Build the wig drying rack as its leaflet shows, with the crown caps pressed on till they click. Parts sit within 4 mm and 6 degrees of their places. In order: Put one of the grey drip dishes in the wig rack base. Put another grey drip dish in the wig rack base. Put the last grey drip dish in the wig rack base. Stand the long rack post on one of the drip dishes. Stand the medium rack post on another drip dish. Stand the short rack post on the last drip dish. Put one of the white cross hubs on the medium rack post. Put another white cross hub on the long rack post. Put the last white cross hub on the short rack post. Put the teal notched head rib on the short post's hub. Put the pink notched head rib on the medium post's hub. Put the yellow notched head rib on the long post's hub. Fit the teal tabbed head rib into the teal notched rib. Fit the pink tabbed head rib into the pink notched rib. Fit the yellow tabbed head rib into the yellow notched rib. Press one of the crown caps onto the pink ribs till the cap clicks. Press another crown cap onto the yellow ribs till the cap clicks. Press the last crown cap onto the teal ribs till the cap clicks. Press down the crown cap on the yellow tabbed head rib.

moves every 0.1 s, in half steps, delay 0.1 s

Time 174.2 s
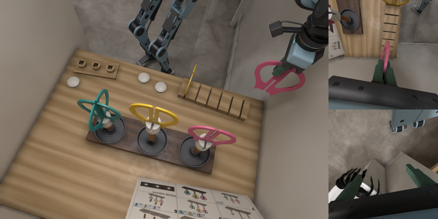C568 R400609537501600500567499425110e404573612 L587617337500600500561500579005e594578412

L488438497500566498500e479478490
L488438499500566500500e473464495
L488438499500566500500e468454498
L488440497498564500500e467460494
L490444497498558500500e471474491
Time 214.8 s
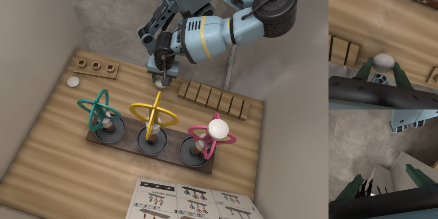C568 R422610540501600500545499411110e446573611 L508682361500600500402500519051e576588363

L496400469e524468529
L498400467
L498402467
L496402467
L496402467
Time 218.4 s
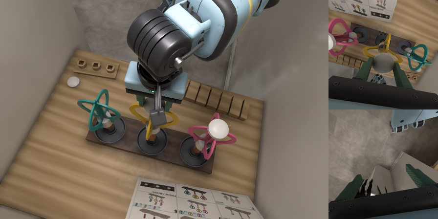C568 R422609540501600500545499411110e446573611 L501615304500600500402500519051e554571359

L500508500
L500510500
L499512498
L499516498
L499518498
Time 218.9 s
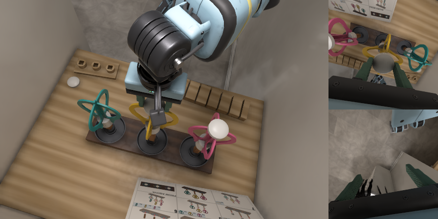C568 R423610540501600500545499411110e446573611 L501615304500600500402500519051e554572359

L499502498
L501502497
hold
hold
L500502500
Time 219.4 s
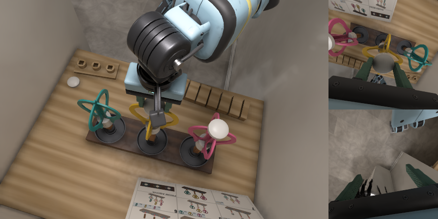C568 R423610540501600500545499411110e446573611 L501615304500600500402500519051e554572359

hold
L499502498500500500517
hold
L500502500
hold
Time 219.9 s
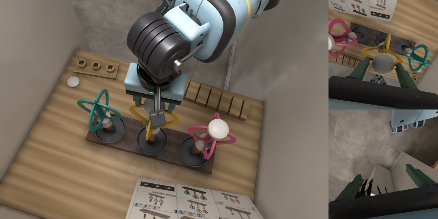C568 R422609540501600500545499411110e446573611 L501616304500600500402500519068e554572359

hold
hold
L500474500500500500506
L495450504500502500500
L470446522496510501500
L441458542492520501500
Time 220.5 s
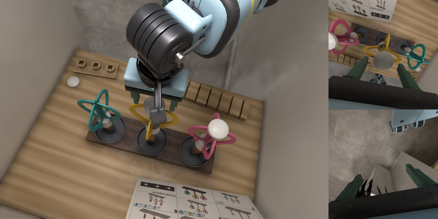C568 R423609540500600500545499411110e446573611 L500609304500600500402500520074e552568360

L423480556488528503500
L415504561489530504500e489480511
L416530559489528504500
L419548557491528504500
L421562555491526506500
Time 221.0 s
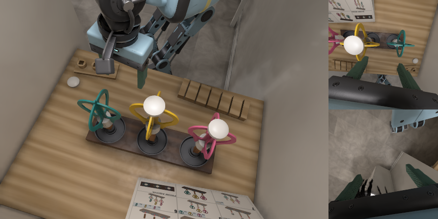C568 R423609540501600500545499411110e446573611 L477610321496599489411501546074e548564362

L422566554492526507500
L424568553492526507500
L426568553492526507500e465498494
L427572550492524507500
L431574549494522507500
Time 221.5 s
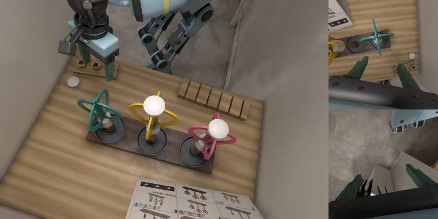C568 R423609540500600500545500411110e446573611 L458627335488598484424501564074e539564360

L434580545495522509500
L438586544495522509500
L440590543495520509500
L440588543495520509500e428510498
L441588542496520506500e431524493
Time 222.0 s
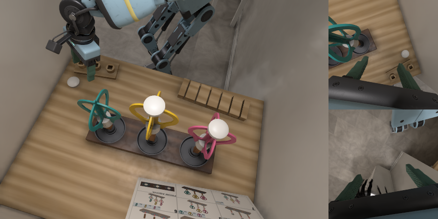C568 R423609540500600500545500411110e446573611 L441649347478596482438500578074e522566359

L441590542497520508500e432544486
L441590540497520508500e438556484
L441590540497520508500e438568484
L441590540497520508500e442580484
L441590542497520510500e447586486
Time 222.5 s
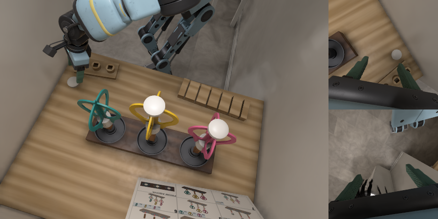C568 R422609540500600500545499411110e446573611 L424675360469594484455500589074e504582355

L444584539497518510500e450582494
L449580535497516508500e445564507
L466568522498510505500e454546509
L481552512498506505500
L493530503
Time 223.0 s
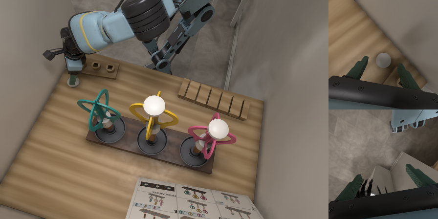C568 R422609540500600500545499411110e446573611 L413693368463592486466500594074e492597356

hold
L499500498500500500500
hold
hold
L502522499
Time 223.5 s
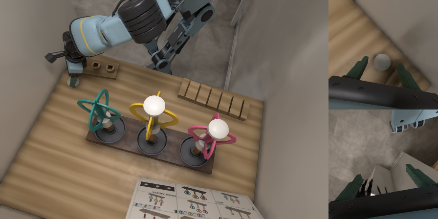C568 R422609540501600500545499411110e446573611 L413696368462591486467500594074e492598356

L502542499
L502552499
L500542500
L501526502
L500508500
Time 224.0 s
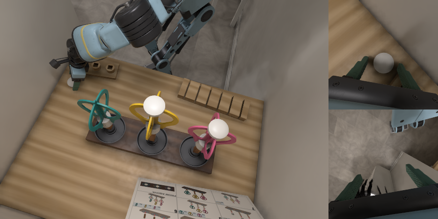C568 R422610540501600500545499411110e446573611 L413707368462591486467500594074e489604357

hold
hold
L500500500500500500460
L500500500500500500460
L500500500500500500460
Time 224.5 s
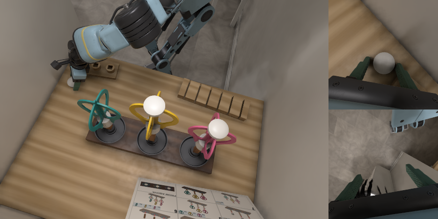C568 R422609540501600500545499411110e446573611 L413707368462591486467500594051e489604357

L500500500500500500460
L500500500500500500490
L500500500500500500490
L500500500500500500490
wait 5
L502476499
L504450494e520470492
L517428478500496500500e541458484
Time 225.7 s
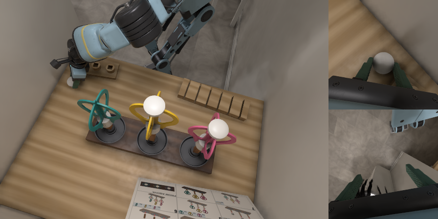C568 R422609540501600500545499411110e446573611 L414701367462591486467500594050e491601356

Re502498499 L531420464500490500500e558454479
L539414457500490500500e569452479
L542412453500490500500e573458482
L543408451500488500500
L544410453501488497500
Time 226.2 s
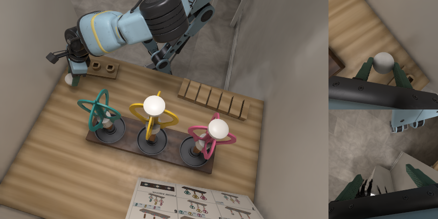C568 R422610540501600500545499411110e446573611 L424678356462591483458500591050e509589351

L541408452501490497500
L541410452500490500500
L543412451500488500500
L545410450499488498500e566494498
L543410451499488498500
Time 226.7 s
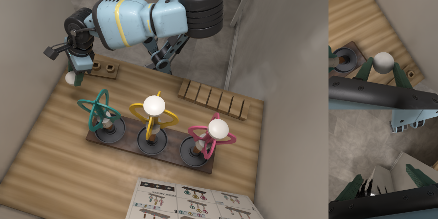C568 R423609540501600500545499411110e446573611 L435653343465591479449500586050e529584350

L542410449500488500500
L544412448500488500500
L547414445499486498500
L552422441499486498500
L556436435500486500500
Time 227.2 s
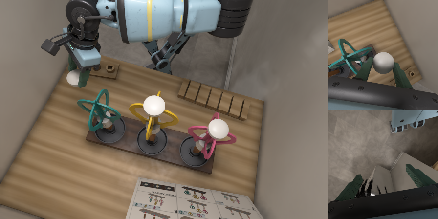C568 R422610540501600500545499411110e446573611 L449628327468591475438500579050e542583351

L562462428500484500500
L560490429499482498500
L544514448499486498500
L523526472
L506520489498498501500
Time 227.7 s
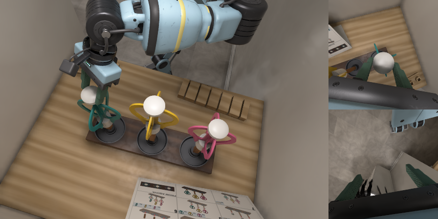C568 R423609540501600500545499411110e446573611 L461628314471592472430500572050e549589351

hold
hold
hold
L501502502
L499504503
L496508501
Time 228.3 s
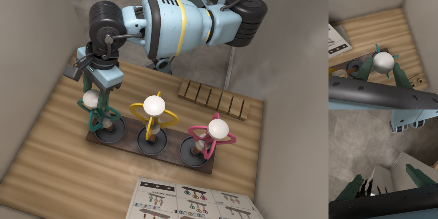C568 R422609540501600500545499411110e446573611 L461629314471591471430500572050e550590351

L498508501
L500510500
L500510500
L500510500
L500510500
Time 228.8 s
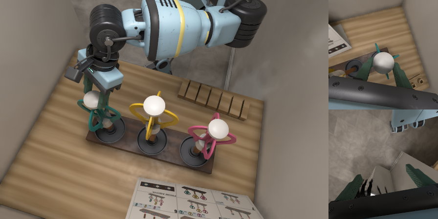C568 R423609540501600500545499411110e446573611 L460632314471591471430500572050e550590350

L500510500
L500510500
L500508500
L500508500
L500508500
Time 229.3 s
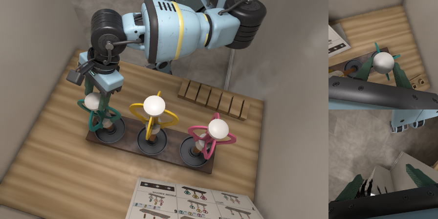C568 R422609540501600500545499411110e446573611 L460634314471591471430500572050e550591350

L500508500
L500512500
L502514499
L502516499
L502520499
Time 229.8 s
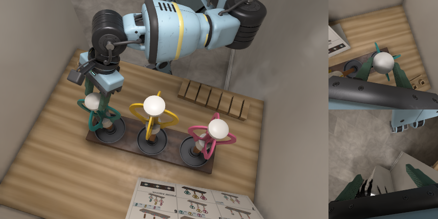C568 R423610540501600500545499411110e446573611 L460635314470591471430500572050e551592350

L499502498500500500500
L501502497502500499500
L499502498
L500502500
hold
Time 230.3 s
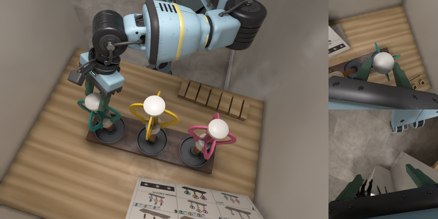C568 R423610540501600500545499411110e446573611 L460634314470591471430500572050e551592350

hold
L500502500502500499518
hold
hold
hold
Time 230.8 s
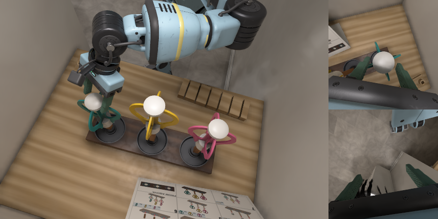C568 R422609540501600500545499411110e446573611 L460635314470591472430500572068e550592350

hold
hold
L500476500
L506450498
L527434492
L554430483
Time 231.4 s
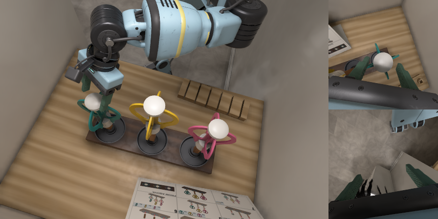C568 R422609540501600500545499411110e446573611 L461628314470591471430500572068e551590351

L577434476
L588442472
L588458472
L580478475501500497500
L550512485
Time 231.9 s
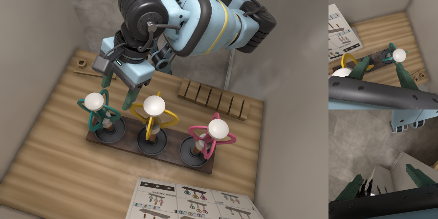C568 R423609540501600500545499411110e446573611 L482613307470591472430499572068e560600352

L517536495
L502530499
hold
L500502500
hold
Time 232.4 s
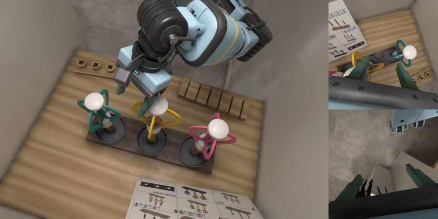C568 R422609540501600500545499411110e446573611 L486617306471591472430500572068e562605352

hold
hold
L496478500
L494454502
L495446519
L495454541
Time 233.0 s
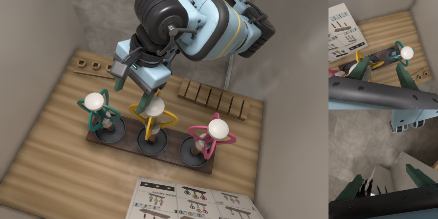C568 R422609540501600500545499411110e446573611 L485610307471591472430500572068e561599352

L497472557
L499490569
L500500575
L500502575
L498502565
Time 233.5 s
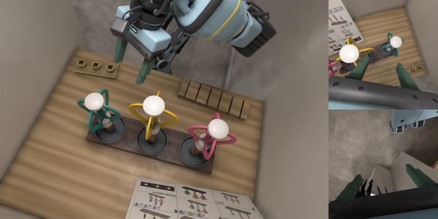C568 R423609540501600500545499411110e446573611 L485606327471591471430500572068e562602352

L499502552
L499500530
hold
hold
hold
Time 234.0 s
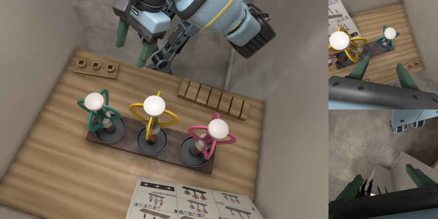C568 R422609540501600500545499411110e446573611 L485606332471591472430500572068e562602352

hold
hold
hold
hold
hold
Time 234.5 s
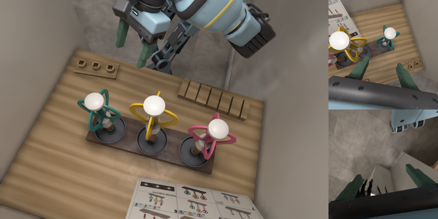C568 R422609540501600500545499411110e446573611 L485606332471591472430500572068e562602352

hold
hold
hold
hold
hold
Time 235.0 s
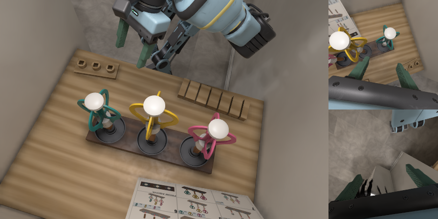C568 R422609540501600500545499411110e446573611 L485606332471591472430500572068e562602352

done
